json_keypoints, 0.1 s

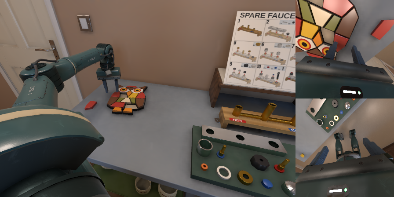R 350 -46 352, 0 0 -100, 0 -100 0, 110. L 407 652 55, 1 0 -100, -75 66 -1, 46. Base. Head 45 34. Camera 92 62 437, 58 58 -57, 71 -71 0
{"right": {"points": [349.9, -46.4, 471.7, 349.7, 18.7, 351.8, 349.7, -111.3, 351.6]}, "left": {"points": [405.7, 652.6, 174.9, 382.7, 673.9, 54.5, 431.7, 630.4, 55.3]}, "base": [0.0, 0.0, 0.000], "head": [0.785, 0.601]}

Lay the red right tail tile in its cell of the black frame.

{"right": {"points": [349.5, -46.2, 471.8, 349.4, 18.9, 351.8, 349.4, -111.1, 351.8]}, "left": {"points": [360.5, 659.8, 178.9, 339.4, 683.0, 58.5, 384.5, 635.4, 59.3]}, "base": [0.0, 0.1, 0.000]}
